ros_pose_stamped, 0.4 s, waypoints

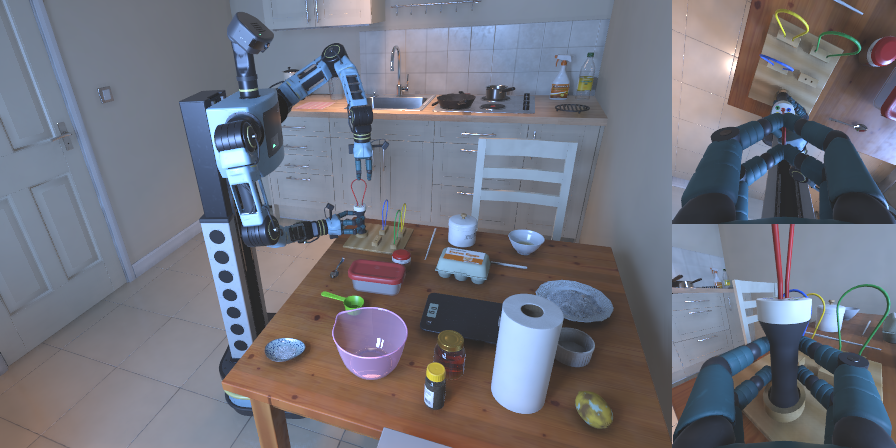R 380 77 70, 92 39 0, 39 -92 0, 21, tips 19 -18 129, 19 19 130, -19 19 130, -19 -18 130. L 400 78 242, 0 0 -100, 12 -99 0, 0, tips 19 4 128, 19 -7 128, -19 -4 125, -19 4 125. Base. Camera 512 -1350 788, -14 88 -45, 99 12 -7
right_pose: {position: {x: 0.3800, y: 0.0772, z: 0.0701}, orientation: {x: -0.692, y: -0.142, z: -0.694, w: 0.139}}
right_gripper: {position: 0.0210}
right_thumb: {thumb_x: 0.0186, thumb_y: -0.0182, thumb_z: 0.1295}
right_index: {index_x: 0.0186, index_y: 0.0189, index_z: 0.1301}
right_middle: {middle_x: -0.0186, middle_y: 0.0189, middle_z: 0.1301}
right_ring: {ring_x: -0.0186, ring_y: -0.0184, ring_z: 0.1299}
left_pose: {position: {x: 0.4000, y: 0.0785, z: 0.2419}, orientation: {x: 0.998, y: 0.059, z: 0.002, w: 0.002}}
left_gripper: {position: 0.0000}
left_thumb: {thumb_x: 0.0186, thumb_y: 0.0042, thumb_z: 0.1284}
left_index: {index_x: 0.0186, index_y: -0.0066, index_z: 0.1275}
left_middle: {middle_x: -0.0186, middle_y: -0.0038, middle_z: 0.1247}
left_ring: {ring_x: -0.0186, ring_y: 0.0039, ring_z: 0.1248}
base: {forward: 0.0000, left: 0.0000, turn_left: 0.000}

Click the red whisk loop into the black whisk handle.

right_pose: {position: {x: 0.3809, y: 0.0774, z: 0.0697}, orientation: {x: -0.692, y: -0.141, z: -0.694, w: 0.140}}
right_gripper: {position: 0.0060}
right_thumb: {thumb_x: 0.0187, thumb_y: 0.0102, thumb_z: 0.1144}
right_index: {index_x: 0.0186, index_y: -0.0257, index_z: 0.0954}
right_middle: {middle_x: -0.0186, middle_y: -0.0259, middle_z: 0.0954}
right_ring: {ring_x: -0.0186, ring_y: 0.0238, ring_z: 0.1008}
left_pose: {position: {x: 0.4013, y: 0.0786, z: 0.2411}, orientation: {x: 0.998, y: 0.059, z: 0.001, w: 0.002}}
left_thumb: {thumb_x: 0.0186, thumb_y: -0.0051, thumb_z: 0.1237}
left_index: {index_x: 0.0186, index_y: 0.0074, index_z: 0.1196}
left_middle: {middle_x: -0.0186, middle_y: 0.0111, middle_z: 0.1162}
left_ring: {ring_x: -0.0186, ring_y: -0.0111, ring_z: 0.1156}
base: {forward: -0.0001, left: 0.0000, turn_left: 0.000}
